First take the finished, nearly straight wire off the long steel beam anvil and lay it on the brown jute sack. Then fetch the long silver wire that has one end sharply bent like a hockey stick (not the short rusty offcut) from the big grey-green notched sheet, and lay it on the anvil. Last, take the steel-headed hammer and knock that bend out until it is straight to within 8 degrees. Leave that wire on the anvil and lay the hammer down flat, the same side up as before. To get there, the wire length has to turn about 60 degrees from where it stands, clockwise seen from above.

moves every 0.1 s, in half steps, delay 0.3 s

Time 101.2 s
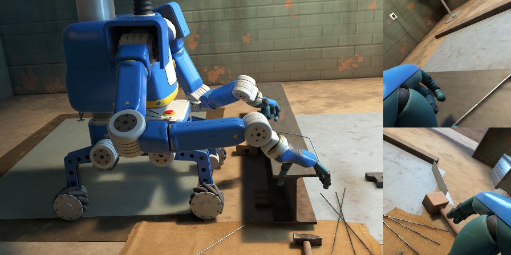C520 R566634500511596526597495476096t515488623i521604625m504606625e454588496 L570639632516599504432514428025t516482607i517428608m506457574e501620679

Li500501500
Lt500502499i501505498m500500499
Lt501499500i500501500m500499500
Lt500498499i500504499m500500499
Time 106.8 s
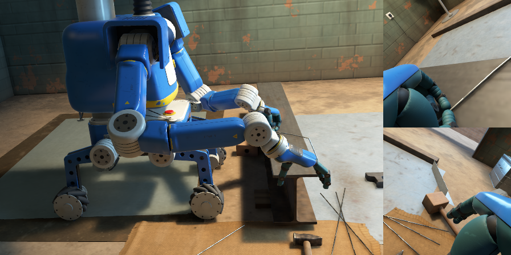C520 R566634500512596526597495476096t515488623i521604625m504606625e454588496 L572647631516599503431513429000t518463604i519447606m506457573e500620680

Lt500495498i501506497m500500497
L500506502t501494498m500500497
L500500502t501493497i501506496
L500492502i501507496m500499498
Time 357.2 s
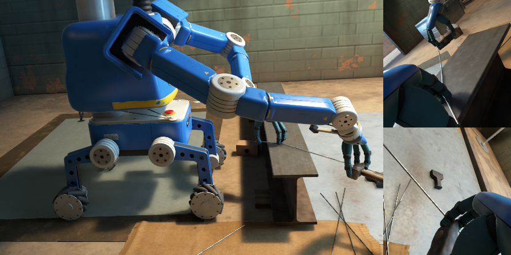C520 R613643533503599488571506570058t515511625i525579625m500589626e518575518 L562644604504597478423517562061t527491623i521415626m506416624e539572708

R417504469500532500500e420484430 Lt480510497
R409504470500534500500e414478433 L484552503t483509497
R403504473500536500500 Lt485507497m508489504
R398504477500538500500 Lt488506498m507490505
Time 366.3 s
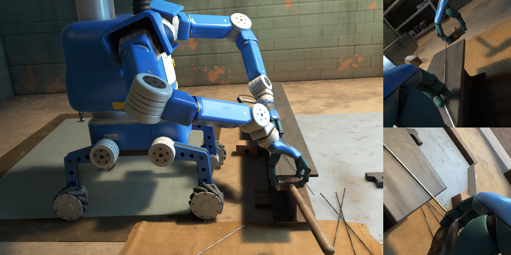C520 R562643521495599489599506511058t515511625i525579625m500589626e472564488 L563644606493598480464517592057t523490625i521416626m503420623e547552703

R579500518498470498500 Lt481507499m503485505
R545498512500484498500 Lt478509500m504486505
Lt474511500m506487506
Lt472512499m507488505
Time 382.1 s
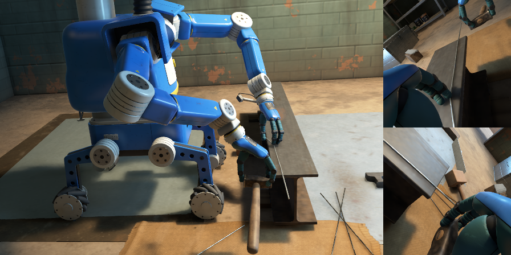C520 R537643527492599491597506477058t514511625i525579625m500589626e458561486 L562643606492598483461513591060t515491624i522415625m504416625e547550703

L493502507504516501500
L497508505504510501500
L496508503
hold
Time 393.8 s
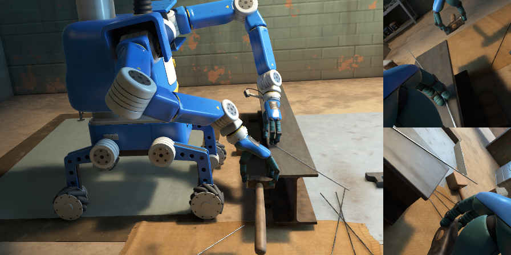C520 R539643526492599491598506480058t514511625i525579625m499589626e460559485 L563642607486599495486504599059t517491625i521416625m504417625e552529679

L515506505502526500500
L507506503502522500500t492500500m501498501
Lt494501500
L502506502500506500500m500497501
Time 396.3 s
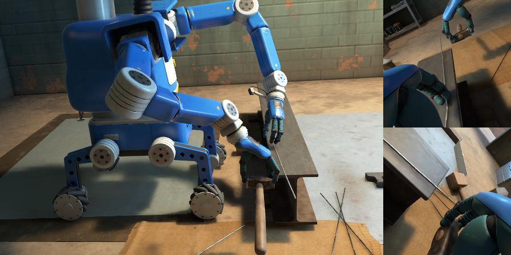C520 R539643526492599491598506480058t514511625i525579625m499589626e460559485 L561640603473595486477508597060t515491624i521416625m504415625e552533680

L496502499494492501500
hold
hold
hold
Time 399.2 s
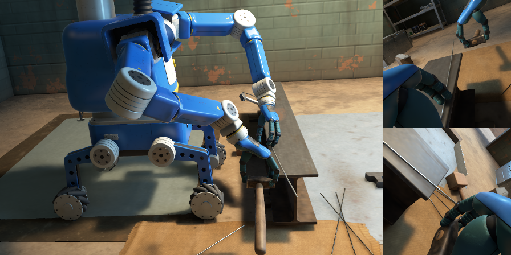C520 R539643526492599491598506480058t514511625i525579625m499589626e460559485 L557642600472592471460516590060t515491624i521416625m504415625e550548695

L494496503
L493496503m500504500
L492496501m500501500
L494502501m500498500
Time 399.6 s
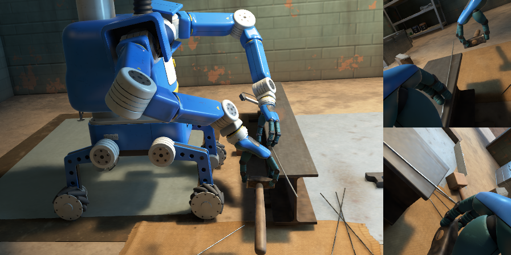C520 R539643526492599491598506480058t514511625i525579625m499589626e460559485 L557642600472592471461516590060t515491624i521416625m504415625e550547695

L496508501
L498510500m500498500
L498510500m500498500
L502510502
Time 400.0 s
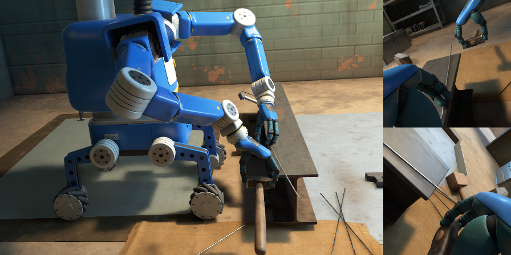C520 R539643526492599491598506480058t514511625i525579625m499589626e460559485 L556642600472592472461515591059t515491624i521416625m504418625e550546696

L506508501m500498501
L508508500
L510506500
L512504500
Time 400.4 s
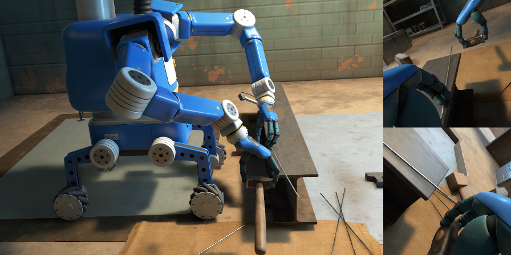C520 R539643526492599491598506480058t514511625i525579625m499589626e460559485 L556642600472592472461516591059t515491624i521416625m504416625e550547696

L512504500
L510504500
L507504503m499500500
hold
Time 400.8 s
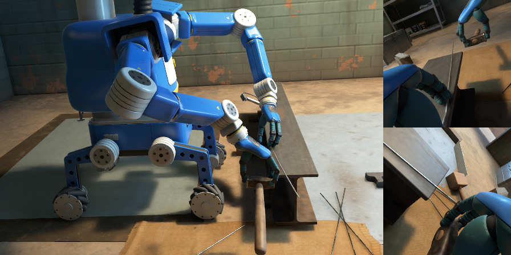C520 R539643526492599491598506480058t514511625i525579625m499589626e460559485 L558643600472592472461516591060t515491624i521416625m505415625e550546694

L500504502m498500500
Lm498500501
hold
L500504502
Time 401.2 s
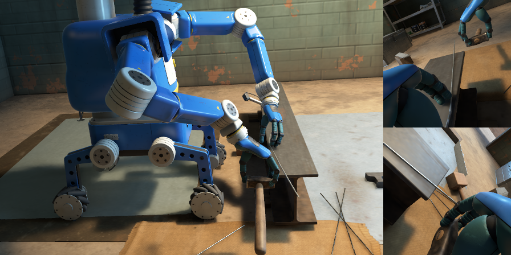C520 R539643526492599491598506480058t514511625i525579625m499589626e460559485 L560643600472592472461516591060t515491624i521416625m505415625e550546693

L500500502m499500500
L500488502
L496484503
L490484502
L478492502m501500500
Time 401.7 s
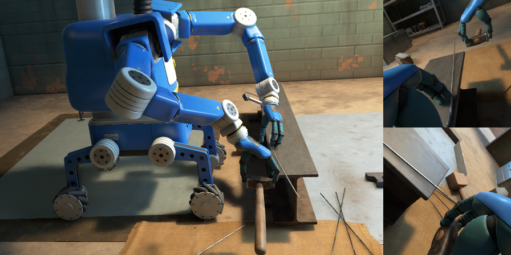C520 R539643526492599491598506480058t514511625i525579625m499589626e460559485 L560643600472592472461516591060t515491624i521416625m504415626e550546693

L466498504
L462504505
L472508503
L482512501
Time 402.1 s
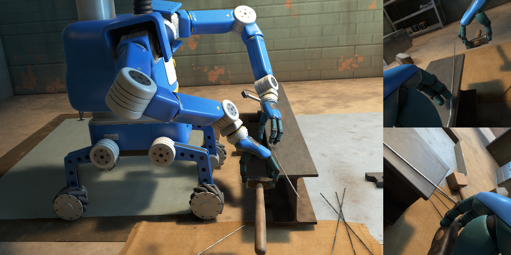C520 R539643526492599491598506480058t514511625i525579625m499589626e460559485 L558640600472592472461515591060t515491624i521416625m503415625e550544694

L492514501
L498512502
L506506501
L512502500
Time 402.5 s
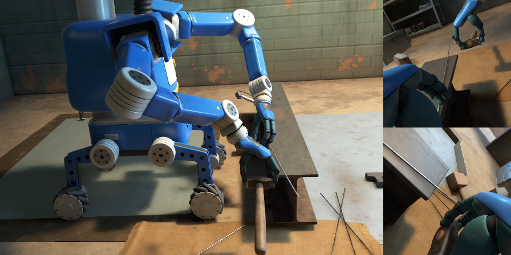C520 R539643526492599491598506480058t514511625i525579625m499589626e460559485 L553641601472592472461515591060t515491624i521416625m504415625e549547698

L518502499
L520500498
L518500499
L514500499
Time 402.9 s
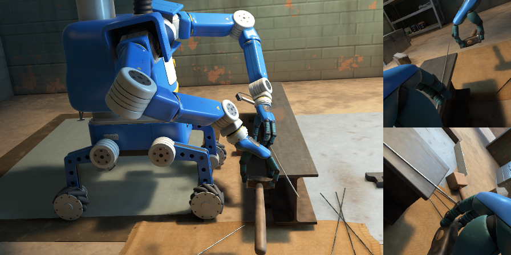C520 R539643526492599491598506480058t514511625i525579625m499589626e460559485 L553643601471592472461515591060t515491624i521416625m504415625e549548697

L508502499
L504502499
hold
hold
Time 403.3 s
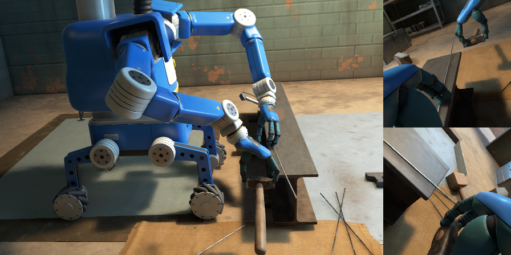C520 R539643526492599491598506480058t514511625i525579625m499589626e460559485 L557643601471592472461515591060t515491624i521416625m504415625e550546695

L500496500
L500490500
L502488500
L504492501
L508496500
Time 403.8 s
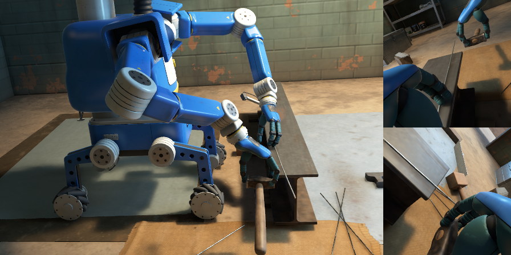C520 R539643526492599491598506480058t514511625i525579625m499589626e460559485 L558642600472592472461515591060t515491624i521416625m504415625e550546694

L508500500
hold
hold
hold
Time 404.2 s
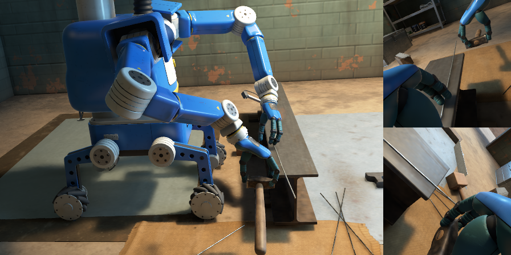C520 R539643526492599491598506480058t514511625i525579625m499589626e460559485 L559641600472592472461515591060t515491624i521416625m504415625e550544694

hold
L496504501
L496508501
L496514501
L498516500
L498516502
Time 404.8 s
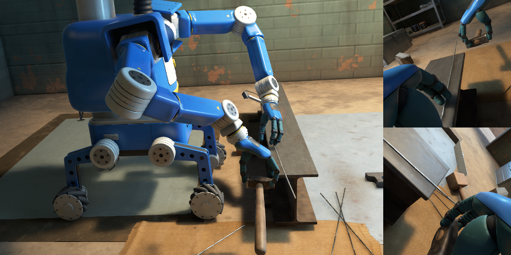C520 R539643526492599491598506480058t514511625i525579625m499589626e460559485 L559641600471592472461515591060t515491624i521416625m504415625e550544693

L496514503
L494508503
L492506501
L490506502
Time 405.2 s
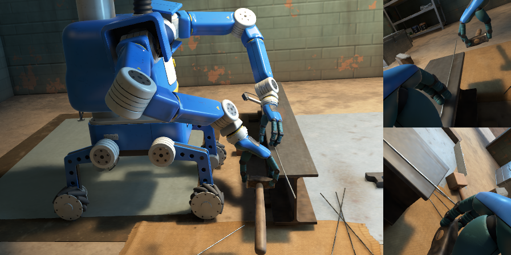C520 R539643526492599491598506480058t514511625i525579625m499589626e460559485 L559642600472592471461516591060t515491624i521416625m505415624e550546693

L488508502m500502501
L488506502
L488506502
L490506502
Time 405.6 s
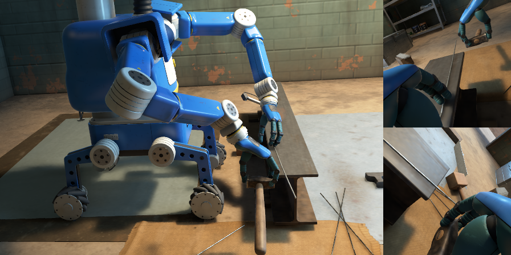C520 R539643526492599491598506480058t514511625i525579625m499589626e460559485 L559642600472592471461516590060t515491624i521416625m504414625e550546694

L490508502m499503501
hold
L492506501
Lm500503500
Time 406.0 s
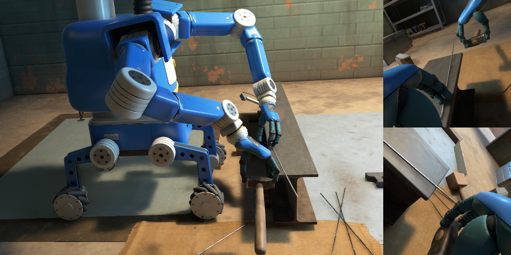C520 R539643526492599491598506480058t514511625i525579625m499589626e460559485 L557642600472592471461516590060t515491624i521416625m504414625e550547695

L494508503
hold
Lm500503500
hold
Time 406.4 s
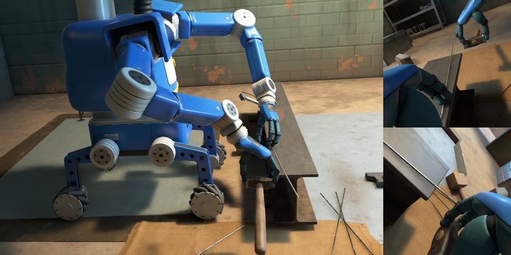C520 R539643526492599491598506480058t514511625i525579625m499589626e460559485 L557642600472592471461516590060t515491624i521416625m504415626e550547696

L496502503
L499494504503500504500
L499488504506500499500
L498484500509498492500
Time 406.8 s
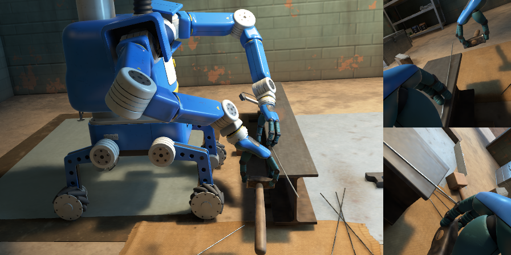C520 R539643526492599491598506480058t514511625i525579625m499589626e460559485 L557642600472592471461516590060t515491624i521416625m504415625e550547695

L490488500513498483500m500498500
L482494499514498479500
L476502501514498475500
L476508501512496475500
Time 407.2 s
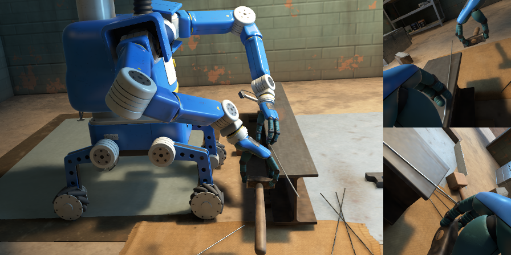C520 R539643526492599491598506480058t514511625i525579625m499589626e460559485 L557640600475594475460513591058t515491624i521416625m504418625e550544695

L482512501508496480500
L490516500506498487500
L498514500503500493500
L506508499
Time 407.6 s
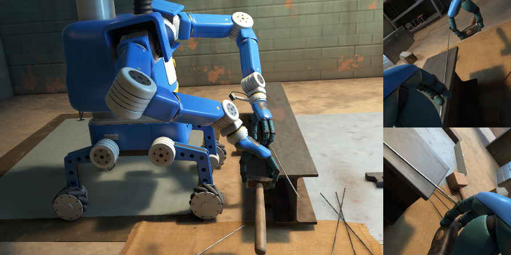C520 R539643526492599491598506480058t514511625i525579625m499589626e460559485 L553641601490598484460511591059t515491624i521416625m504416625e548550700

L512504498500500498500
L516502497
L516500499
L516500499
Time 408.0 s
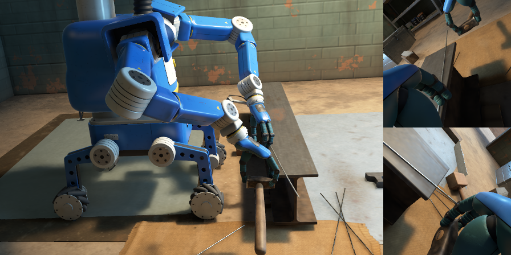C520 R539643526492599491598506480058t514511625i525579625m499589626e460559485 L553643601494599486460511591059t515491624i521416625m504416625e547554701

L514500499
L510502500
L504498501
L500490500502500502500
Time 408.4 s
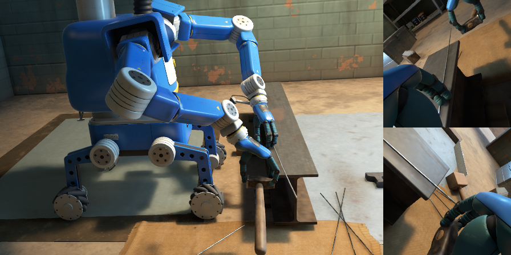C520 R539643526492599491598506480058t514511625i525579625m499589626e460559485 L556643600495599486460511591059t515491624i521416625m504416625e548553700

L500486500
L504488499
L506496501
L510500500
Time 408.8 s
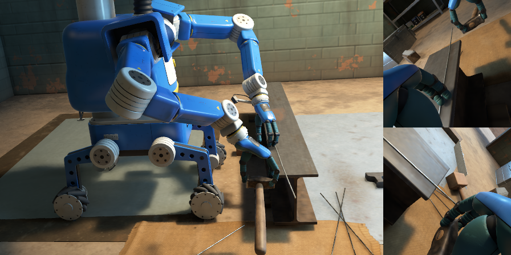C520 R539643526492599491598506480058t514511625i525579625m499589626e460559485 L557642600494599487460510591059t515491624i521416625m504416625e548552699

L508502499
L504502499
hold
hold
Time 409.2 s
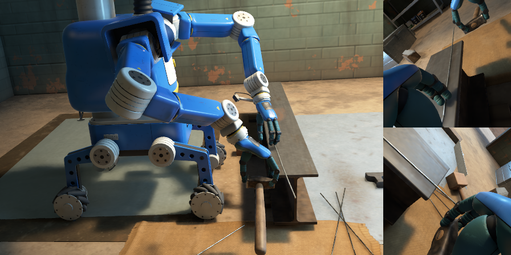C520 R539643526492599491598506480058t514511625i525579625m499589626e460559485 L559641600494599487460510591059t515491624i521416625m504416625e549549698

L500504500
L500510500
L500514500
L500514502
L498514502
hold
